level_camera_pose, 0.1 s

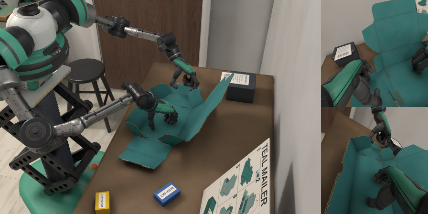R -17 844 952, 0 100 0, 77 0 64, 51, tips 15 11 124, 20 77 124, 4 77 124, -12 80 122, -28 82 109. L 78 818 1120, -14 90 -42, -94 1 34, 32, tips 15 -14 108, 16 -79 109, 6 -43 74, -10 -40 66, -22 -39 60. Base. Camera 861, -1 63 78, 100 2 0
R496711488500600500577500564051t500500500i500500500m500500500r500500500l500500500 L520705530486590458406501534032t500500500i500500500m500500500r500500500l500500500 B500500500

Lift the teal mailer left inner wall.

R495715488499600500577501564036t500505500i501500500m500501500r500499500 L525703538486592464411503545035t499503503i499498503
